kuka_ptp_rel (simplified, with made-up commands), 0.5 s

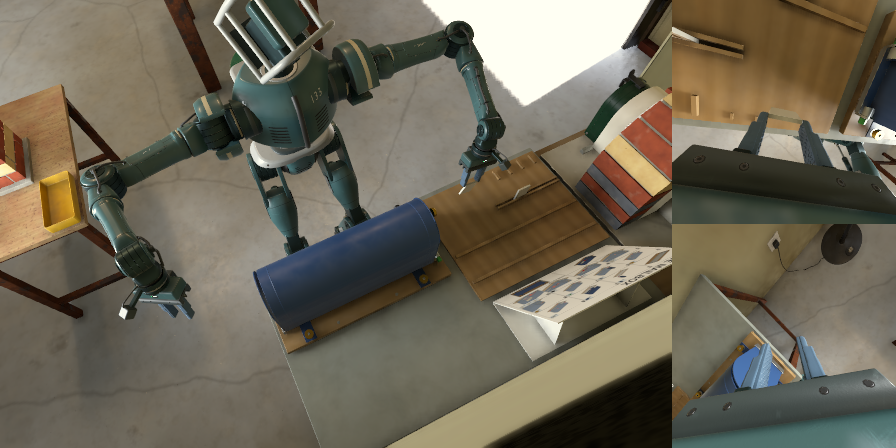R joints 121 78 -109 93 -87 86 48, 473 -473 1067, 29 0 -96, -53 -83 -16, 36. L joints 62 90 -79 103 94 -66 11, 376 453 868, 10 -17 -98, -2 -99 17, 44. Torso joints 391. Base. Camera 935 -179 2023, -47 13 -87, 42 90 -9

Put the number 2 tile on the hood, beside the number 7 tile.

L: PTP_REL {A1 -0.74, A2 -6.36, A3 1.99, A4 19.58, A5 -12.71, A6 -5.83, A7 27.94}
L: GRIP(38.0)
